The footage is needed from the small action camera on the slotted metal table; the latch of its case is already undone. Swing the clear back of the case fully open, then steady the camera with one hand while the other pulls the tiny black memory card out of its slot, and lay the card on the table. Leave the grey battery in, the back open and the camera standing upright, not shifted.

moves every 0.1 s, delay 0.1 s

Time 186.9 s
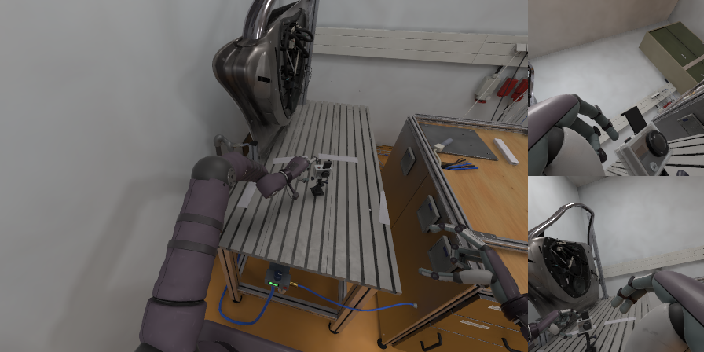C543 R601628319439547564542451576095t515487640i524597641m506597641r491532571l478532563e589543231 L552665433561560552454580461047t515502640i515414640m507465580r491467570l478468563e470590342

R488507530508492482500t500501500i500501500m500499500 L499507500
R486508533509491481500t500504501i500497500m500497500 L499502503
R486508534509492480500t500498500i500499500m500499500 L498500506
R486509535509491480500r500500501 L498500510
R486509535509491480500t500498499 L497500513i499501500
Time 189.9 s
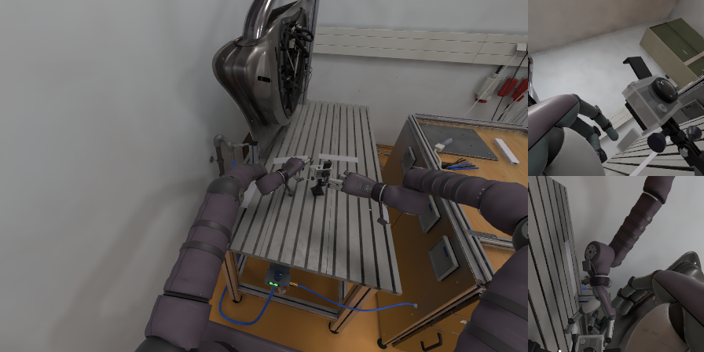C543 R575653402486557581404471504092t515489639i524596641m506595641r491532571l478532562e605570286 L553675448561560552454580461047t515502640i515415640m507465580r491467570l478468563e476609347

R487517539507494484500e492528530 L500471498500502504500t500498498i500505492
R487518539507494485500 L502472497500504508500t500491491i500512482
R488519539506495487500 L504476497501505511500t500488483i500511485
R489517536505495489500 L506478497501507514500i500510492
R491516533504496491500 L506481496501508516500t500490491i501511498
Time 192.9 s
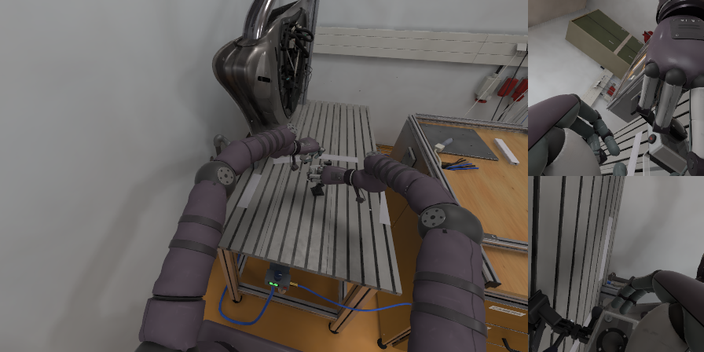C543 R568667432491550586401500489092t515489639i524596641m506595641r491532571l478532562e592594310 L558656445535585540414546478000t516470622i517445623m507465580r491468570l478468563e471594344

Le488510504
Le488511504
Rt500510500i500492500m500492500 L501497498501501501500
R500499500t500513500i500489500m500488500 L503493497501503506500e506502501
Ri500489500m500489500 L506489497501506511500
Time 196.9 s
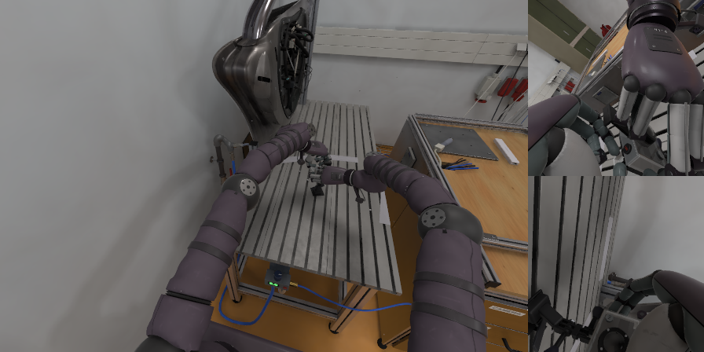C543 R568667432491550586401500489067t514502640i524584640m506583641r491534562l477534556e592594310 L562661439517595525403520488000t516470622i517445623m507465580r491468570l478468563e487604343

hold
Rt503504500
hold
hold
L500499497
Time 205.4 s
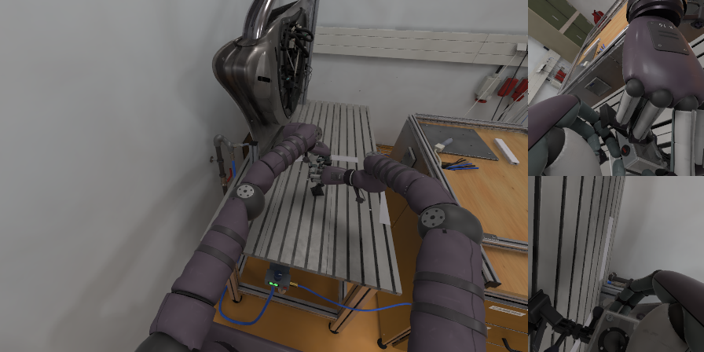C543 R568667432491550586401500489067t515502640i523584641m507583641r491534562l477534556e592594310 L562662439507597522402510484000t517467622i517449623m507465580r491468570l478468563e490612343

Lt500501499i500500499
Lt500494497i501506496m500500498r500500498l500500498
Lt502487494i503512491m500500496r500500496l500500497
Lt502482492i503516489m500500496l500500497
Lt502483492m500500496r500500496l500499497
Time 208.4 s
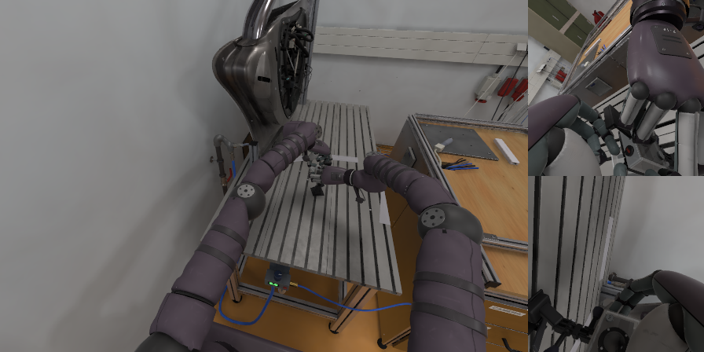C543 R568667432491550586401500489067t516502640i523584641m507583640r491535561l477534555e592594310 L562661439507597522402510484001t517471621i517444623m507466580r491468570l478469562e491612343

L498504497
L498504497
L499503497
L499502497
hold
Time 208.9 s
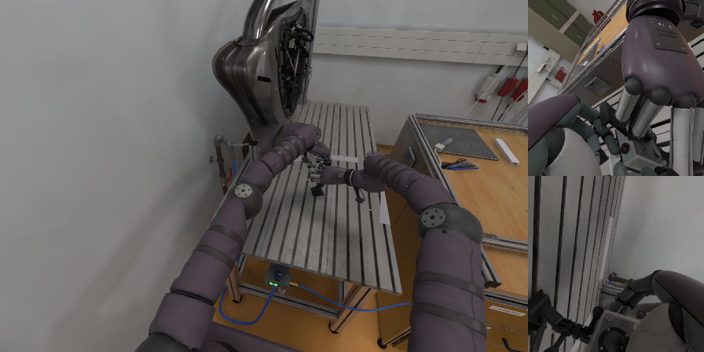C543 R568667432491550586401500489067t516502640i523584641m507583640r491535561l477534555e592594310 L562662439507597522402510484000t517470621i517444623m507466580r491468570l478469562e489612344

L499501497t500499500i500501500
hold
Li500502500
hold
Li500502500
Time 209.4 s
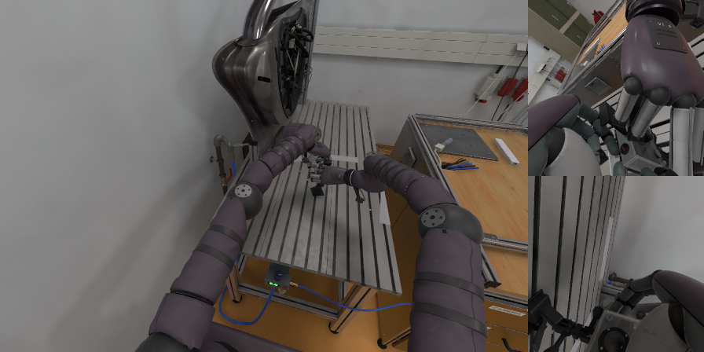C543 R568667432491550586401500489067t516502640i523584641m507583640r491535561l477534555e592594310 L562662439507597522402511484000t517470621i517445623m507466580r491468570l478469562e489612344

Li500502500
hold
hold
Li500502500
L498500498
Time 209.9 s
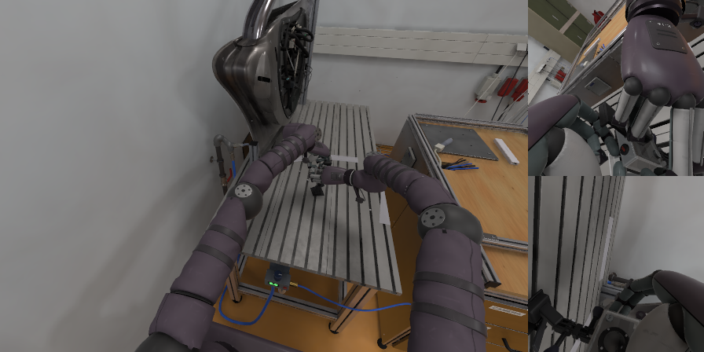C543 R568667432491550586401500489067t516502640i523584641m507583640r491535561l477534555e592594310 L562663439507597522402511484000t517469621i517446623m507466580r491468570l478469562e489612344

hold
hold
hold
hold
Lt500496501i500504501
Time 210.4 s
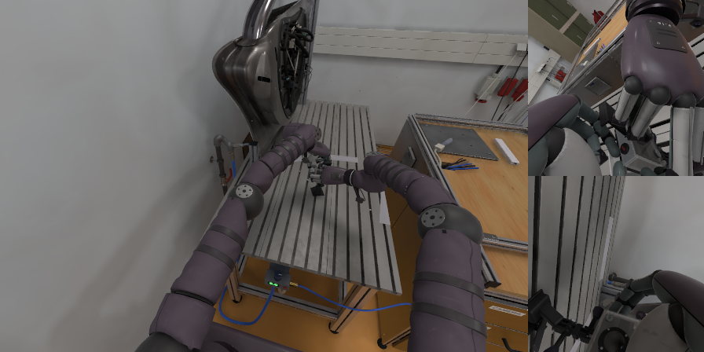C543 R568667432491550586401500489067t516502640i523584641m507583640r491535561l477534555e592594310 L562663439507597522402510484000t517469621i517447623m507466580r491468570l478469562e489612344

Li500503501
Li500503500
L498500497t501498500i501503500
Rt500505500i501498500m499497499 Lt501498500
Lt500498500i500502500
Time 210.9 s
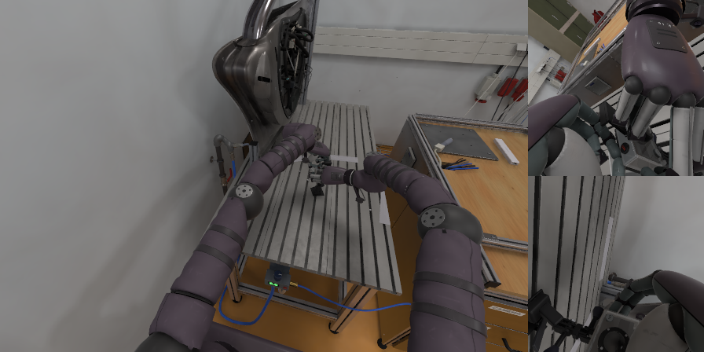C543 R568667433491550586401500489067t516502640i523584641m507583640r491535561l477534555e592594310 L562662439507597522402510484000t517465622i518451623m507466580r491468570l478469562e489612344

Lt500497500
Lt500500499i500501499
Lt501498498i501502498m500499498r500500498l500499499
Li501503498m500499497r500500497l500499498
Ll500499498
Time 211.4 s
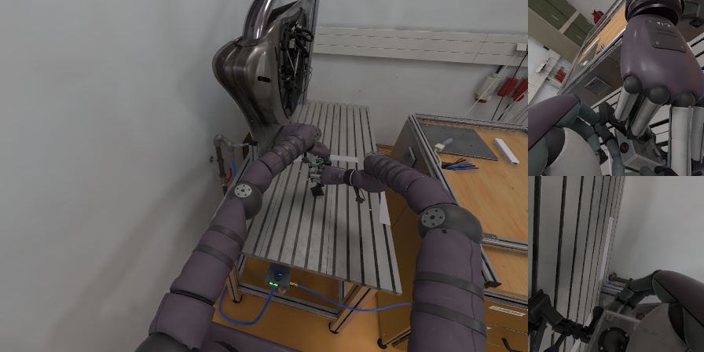C543 R568667432491550586401500489067t515502639i524584641m506583640r491535561l477534555e592594310 L562663439507597522402510484000t517464621i518452622m507465579r491468569l478468562e488612344

L499498497t500498499m500500498r500499498l500500498
L499497497i500503499
L499495497
L499494497t500497499i500504498m500500499r500500499
L499494497t501496499i501505498m500500498l500500499
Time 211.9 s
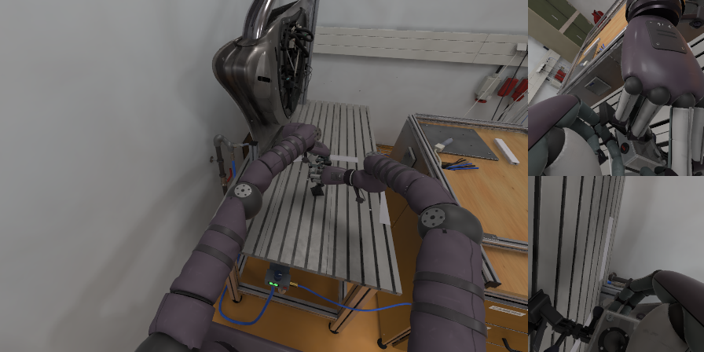C543 R568667432491550586401500489067t515502639i524584641m506583640r491535561l477534555e592594310 L562662439507597522402510484000t517464621i518453623m507465576r491467566l478468559e488612344

Lt501495498i501506497r500500499
Lr500500499l500499499
Lt500494497i501506496m500500499r500500498l500499499
Lt501493497l500499499
Li502507496m499500498l500500499
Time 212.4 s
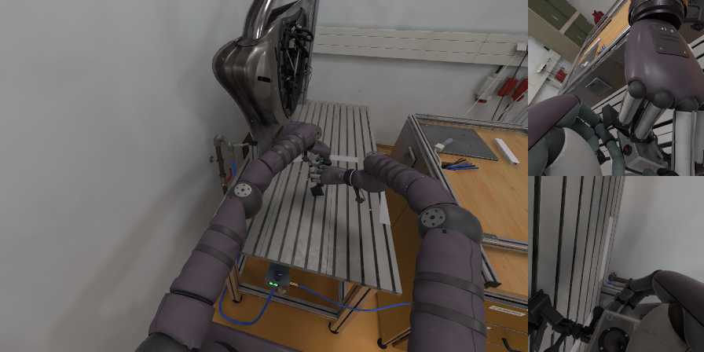C543 R568667432491550586401500489067t515502639i524584641m506583640r491535561l477534555e592594310 L562661439507597522402510484000t517464621i518454622m507465574r491467564l478467558e488611344

hold
Lt500495498i500504497m500500501r500500501l500501501
Lt500501499i499498499m500500505r500501504l500501504
Lt499505500i498493501m500500507r500501506l500501505
Lt499506501i499493501
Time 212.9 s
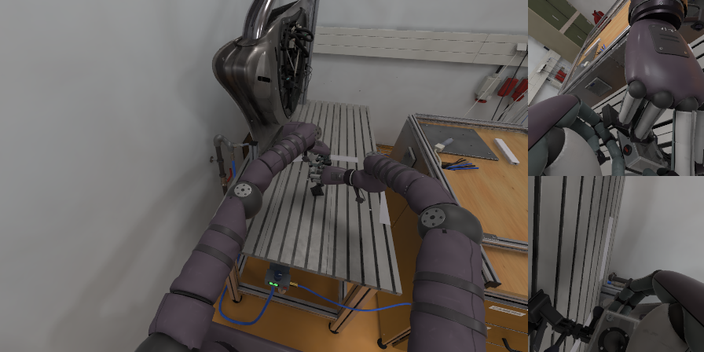C543 R568667432491550586401500489067t515502639i524584641m506583640r491535561l477534555e592594310 L562661439507597522402510484000t517465621i518452622m507465576r491468566l478468560e488611344

hold
Lm500500501r500500501
hold
Ri499497500m500497500l500501499 L499500497
L499501497
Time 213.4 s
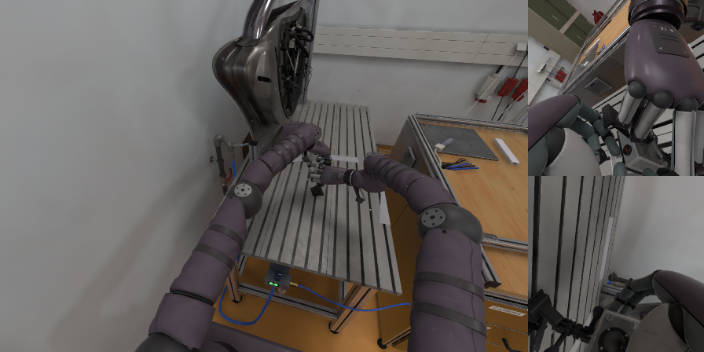C543 R568667432491550586401500489067t515502639i524584641m506584640r491535561l477534555e592594310 L562661439507597522402510484000t516470622i517446623m507465580r491468570l478468562e488612344

L499503497
L499503497
Lt501499500
L499501497
hold
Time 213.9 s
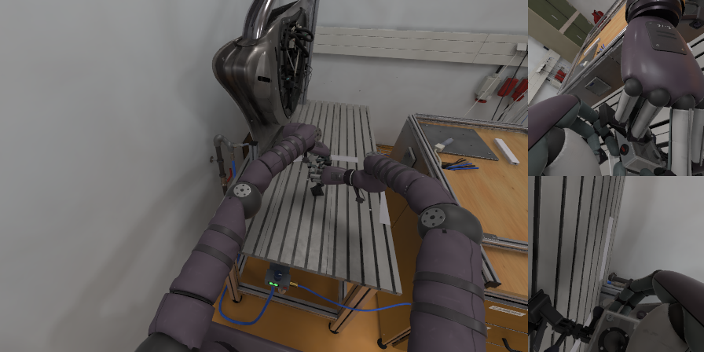C543 R568667432491550586401500489067t515502639i524584641m506584640r491535561l477534554e592594310 L562662439507597522402510484000t517470622i517446623m507465580r491468570l478468562e488612344

hold
L499500497
hold
hold
hold
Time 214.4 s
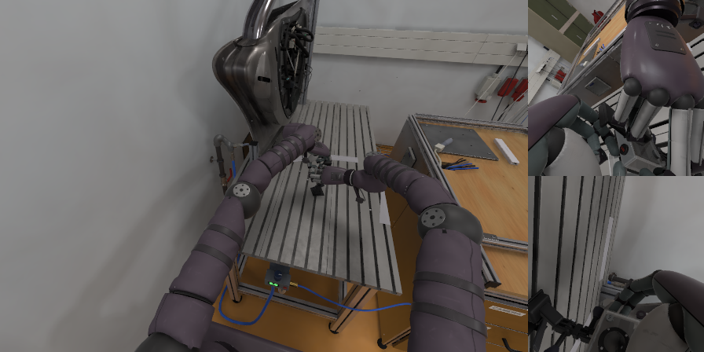C543 R568667432491550586401500489067t515502639i524584641m506584640r491535561l477534554e592594310 L562662439507597522402510484000t517469622i517446623m507465580r491468570l478468562e487612344

Lt500496500i500504500
hold
Lt501497500i501504500
Lt501498500i501504500
Li500504500
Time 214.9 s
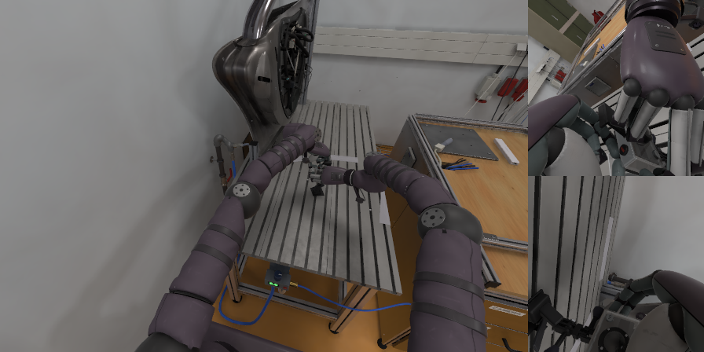C543 R568667432491550586401500489067t515502639i524584641m506584640r491535561l477534554e592594310 L562662439507597522402510484000t517466622i518450623m507465580r491468570l478468562e487612344

Lt500503500i499501500
Lt500499498i500502498m500500499r500500499l500500499
Lt501497498i501503498m500500497r500500498l500500498
Lt501496498i501504498m500500497r500499497l500500498
Lt501499500i500501500m500500496r500500496l500499497
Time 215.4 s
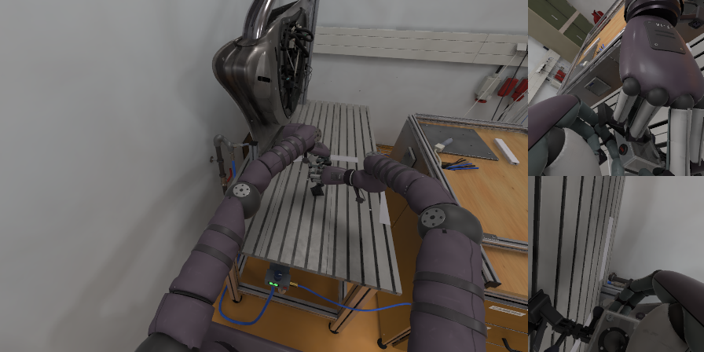C543 R568667432491550586401500489067t515502639i524584641m506584640r491535561l477534554e592594310 L562663439507597522402510484000t517465620i518453622m507465577r491468568l478468561e487612344

Lt501497500i500503499m500500496r500499497
Lt501496499i501504498r500499497l500499497
Lt501495498i501505497m500499497r500499497
L498496497t501494498i501506497l500499498
L498493497m500499498r500499498
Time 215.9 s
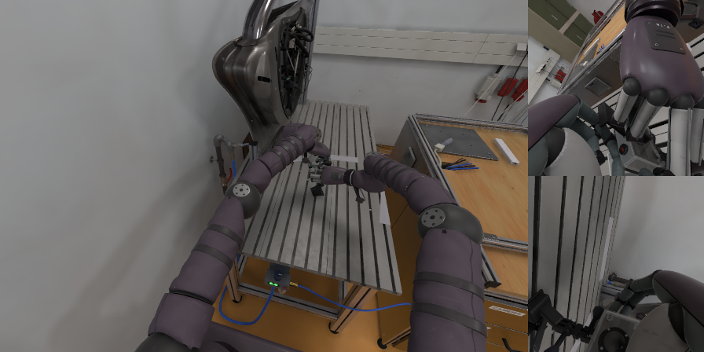C543 R568667432491550586401500489067t515502639i524584641m506584640r491535561l477534554e592594310 L562663439507597522402510484000t517465621i518453622m507464572r491466563l478467557e487612344

Lt501493497i501507496m500500498r500499498l500499498
Lt501492496i501508495m500500497r500499497l500499498
L499496498
Lt501491496i502509494
Lt501490496i502510494
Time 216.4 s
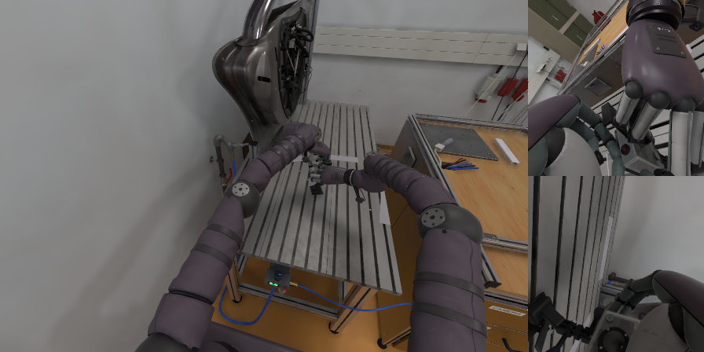C543 R568667433491550586401500489067t515502639i523584641m506584640r491535561l477534554e592594310 L562661439507597522402510484000t517465621i518453623m507464569r491465560l478465554e487611344

Lm500500501r500500501
Lt501489495i502511493
L498497497t501488494i502512492l500501501
L499496498t501487494
R499501498 L498495498t502487493i503513491
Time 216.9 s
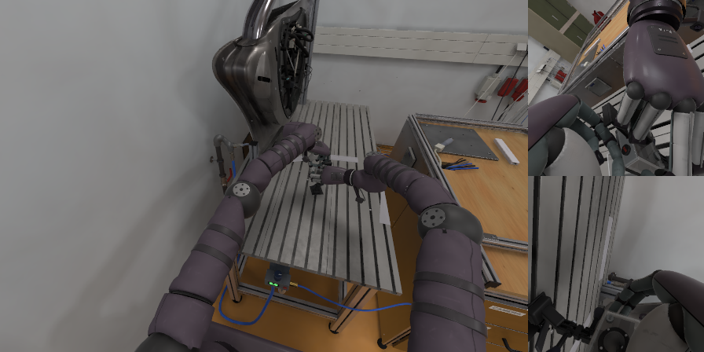C543 R568667432491550586401499489067t515502639i523584641m506584640r491535561l477534554e592594310 L562661439507597522402510484000t516465622i517453623m507464569r491465560l478466555e487611344

hold
R500500498 L498496497t502485493i503514490l500499499
hold
Rt502505500 Lt502484492i503516489m500500499r500500499
hold
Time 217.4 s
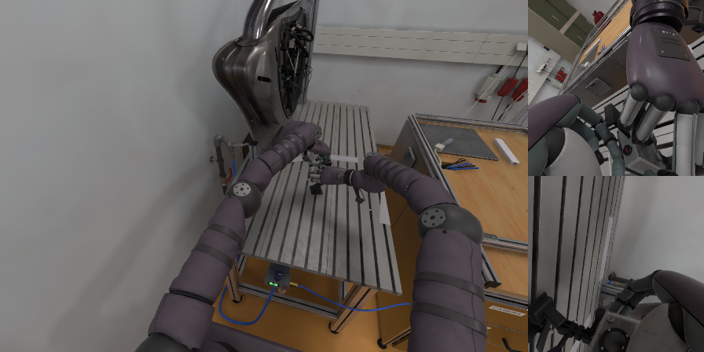C543 R568667432491550586401499489067t514502639i523584641m506584640r491535561l477534554e592594310 L562660439507597522402510484000t517465622i518453623m507464569r491465560l478465554e488611344

Rt502507500i499496499m501496499 Lt502483491i503517488m500499498l500500499
Rt502512500i499493499m501493499r500500499 L499499497
R500500499t502516500i499491499m501491499r500501498l500500499 L499500498t501486493i502514490
Rr500501498 Lt501495498i501505497m500501501
Rr500501498l500501498 Lt500501500i500499500l500500501
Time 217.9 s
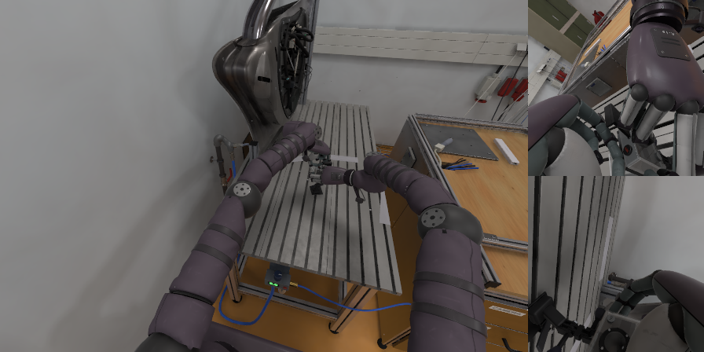C543 R568667432491550586401500489065t514503640i523583641m506583641r491536560l477534554e592594310 L562660439507597522402510484000t517465622i518453623m507463567r491465560l478465553e488611344

L499500497t500504500i500497500
Rt503514499i500492499m500492498 Lt500506501i500494500
Rr500500499 Lt500503500i500494500m500500502r500501502l500501501
Rt503513500m500493499 Li499496500m500501505r500502504l500502503
Ri500493500 Lm500501506r500502505l500502504
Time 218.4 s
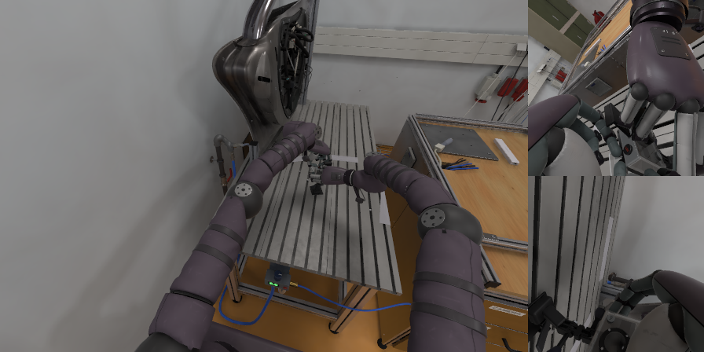C543 R568667433491550586401500489065t515503639i523583640m506583640r491536558l477535552e592595310 L562661439507597522402510484000t517469622i518447623m507464570r491466561l478466555e489611344

Rt502512500m500494499 Lm500501506r500501506l500501505
R499501499
L499500497
Rt503511500i499494499
L499501497
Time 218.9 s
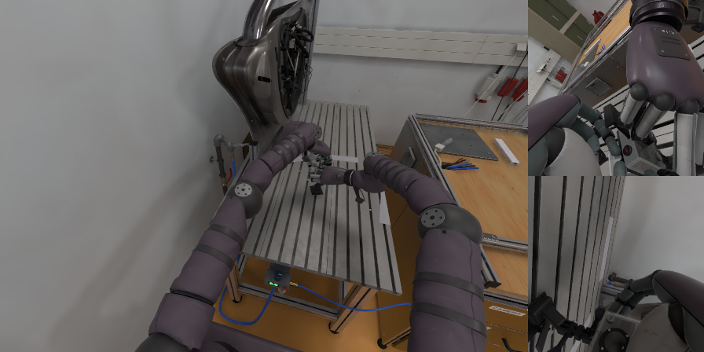C543 R567667433491550586401500489065t514503640i523583641m506583641r491536557l477535552e592595310 L562661439507597522402510484000t517469622i517446623m507465577r491467568l478467560e488611344

L500501497
L500501498
hold
hold
Lt500501499
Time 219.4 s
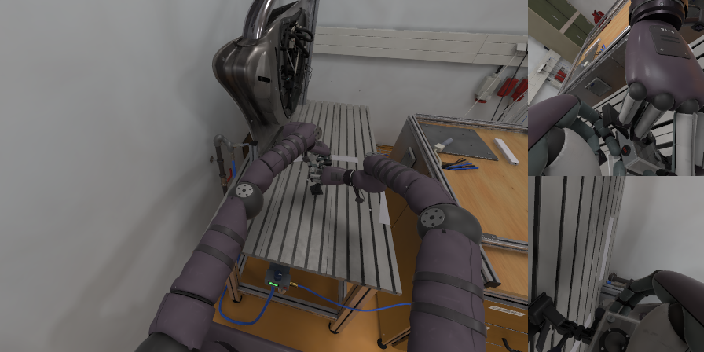C543 R568667433491550586401500489065t514503640i523583641m506583641r491536557l477535552e592595310 L562661439507597522402510484000t517469622i517446623m507465577r491467568l478467560e489612344

hold
hold
hold
L498500497t501496500i500506499m499500503r500501503l500501502
hold
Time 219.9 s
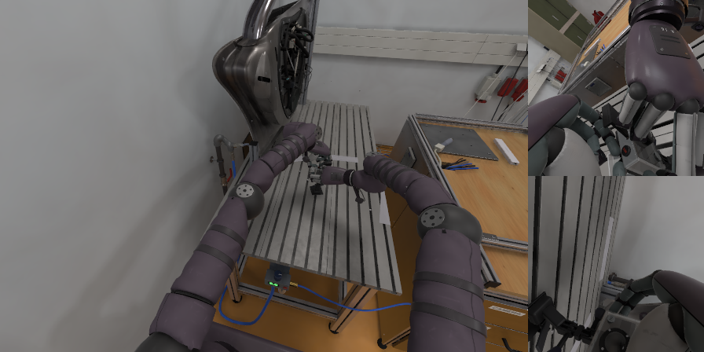C543 R567667433491550586401500489065t514503640i523583641m506583641r491536557l477535552e592595310 L562661439507597522402510484000t517469621i517448623m507465577r491468568l478468561e489612343

Li500505500
Lt500498500i500504500m500499501
Rt504512500m499494499
Lt500498500i500501499
R500500499 Lt501498499i501504497r500500499
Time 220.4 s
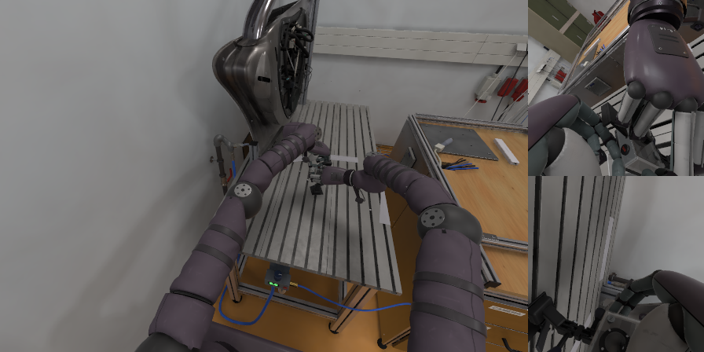C543 R568667433491550586401500489065t514503640i523583641m506583641r491536557l477535552e592595310 L562662439507597522402510484000t517466621i517452624m507465579r491468570l478468562e488612344

Lt501491495i502512492m500500497r500499497l500499498
Lt502484492i504518488m500500496r500500496l500500497
Lm500500496r500500496l500500497
Lt502484492m500500496r500499496l500499497
Lt502492496i501509494m500500499r500499499l500499499
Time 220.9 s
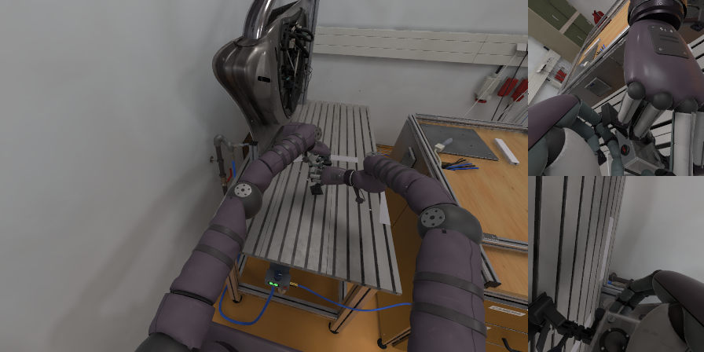C543 R568667433491550586401500489065t515503640i523583641m505583641r491536557l477535552e592595310 L562662439507597522402510484000t516465621i518453623m507465575r491468566l478468559e488612344

Lt502500500i502502499m500500502r500500502l500500502
Lt501502500i502499500r500501503
Lt501504501i502496500
hold
hold
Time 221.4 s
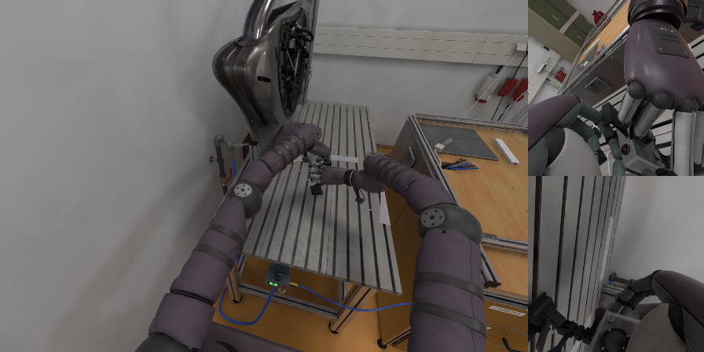C543 R568667433491550586401500489065t515503640i523583641m505583641r491536557l477535552e592595310 L562662439507597522402510484000t517468621i520451623m507465576r491468567l478468560e488612344

Lt500502500i501499500
Lt500501499
hold
hold
Lt500498500
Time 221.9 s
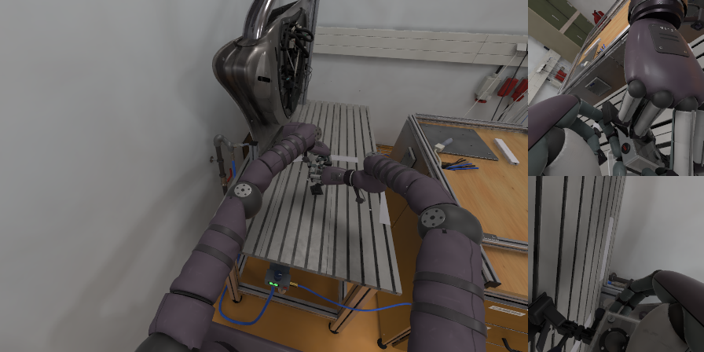C543 R568667432491550586401500489065t515503640i523583641m505583641r491536557l477535552e592594310 L562662439507597522402510484000t517470621i521449623m507465576r491468567l478468560e488612344

L499499497501500500500i500499499
L499498497501501500500t500498500
L499498498502502501500
L499498498
L500498497501502500500i500501500
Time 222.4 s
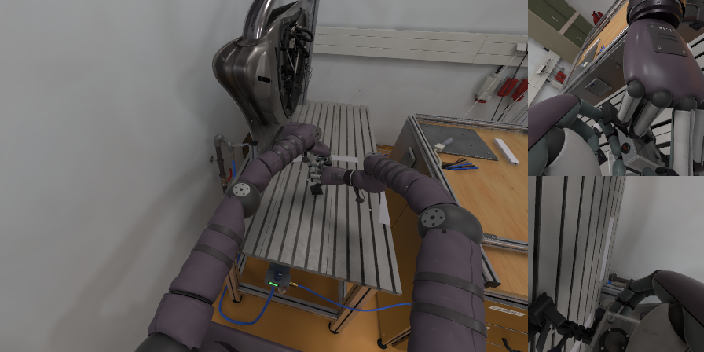C543 R568667432491550586401500489065t515503640i523583641m505583640r491536557l477535552e593594310 L562661439507597523402510486000t517468621i521449622m507465576r491468567l478468560e488611344

L499498497
hold
hold
hold
Rt502512499 Lt499504500i499493501m500500502r500500501l500500501
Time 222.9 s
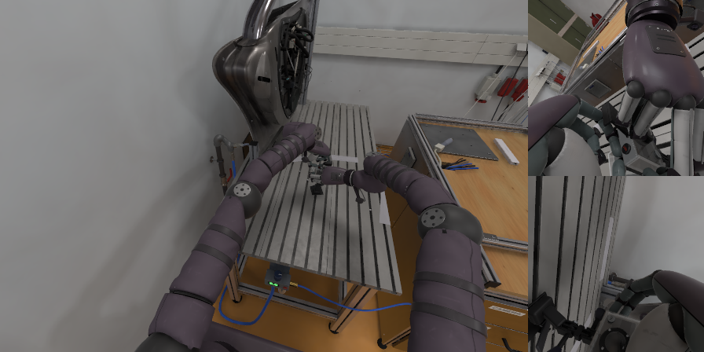C543 R568667432491550586401500489065t515503640i523583641m505583640r491536557l477535552e592594310 L562661439507597523401510487000t517467621i520449622m507465576r491468567l478468560e488611344

L499499498t500505501i498492501m500500503r500500502
Li496492501r500500502l500501502
Li497498500
Rt502512500i500493500 Lt500501500i498501500m500500501r500500501
hold
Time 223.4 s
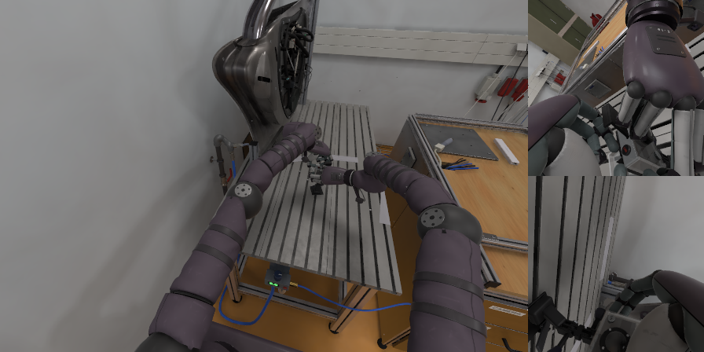C543 R568667433491550586401500489065t515503639i523584641m505583641r491536557l477535552e592595310 L562661439507597523401510487004t517472622i517441623m507465579r491468569l478469563e489611344

hold
Li500501499
L499499498
hold
hold
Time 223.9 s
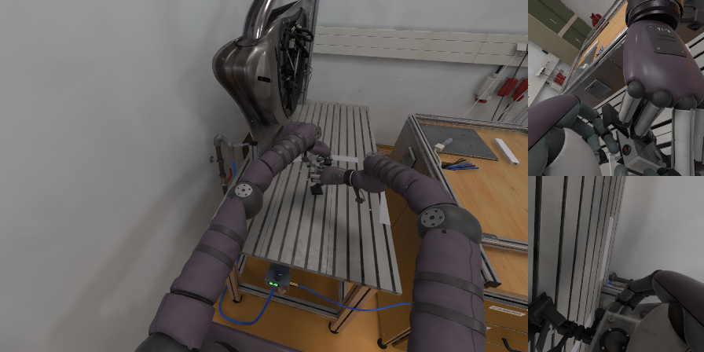C543 R568668433491550586401500489065t515503639i523584641m505583641r491536557l477535552e592595310 L562661439507597523401511487004t516473622i516442623m507465579r491468570l478469563e489612343

hold
hold
hold
L498500498
Lt501495500i501505500
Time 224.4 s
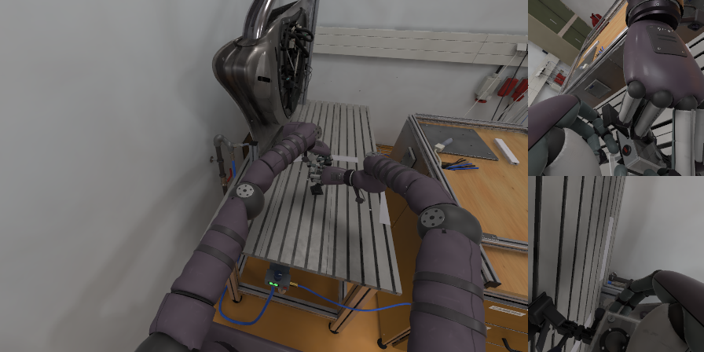C543 R568668433491550586401500489065t515503639i523584641m505583641r491536557l477535552e592595310 L562661439507597523401510487004t516473622i516442623m507465579r491468570l478469563e490612343

hold
Li500505500
Lt500499500i500505500
Lt500499500i501505500
Lt500499500i501505500
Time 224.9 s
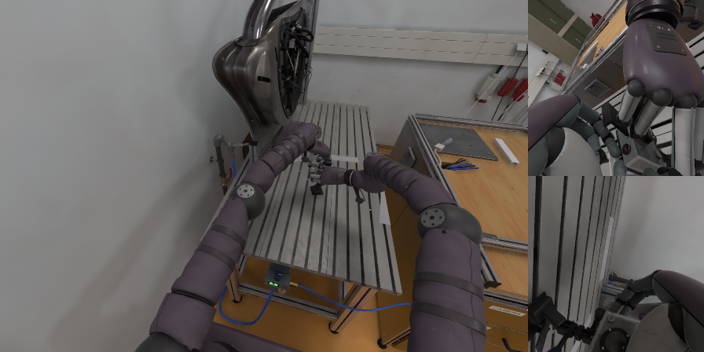C543 R568668433491550586401500489065t515503639i523584641m505583641r491536557l477535552e592595310 L562661440507597523401510487000t517468622i517450623m507465579r491468570l478469563e490612343

Lt500497500i500504500
Lt500497500i500503500
Lt500499500i500501500
Lt500495497i501507495m500500499r500500499l500499499
Lt501488493i503514490m500500496r500500496l500499497
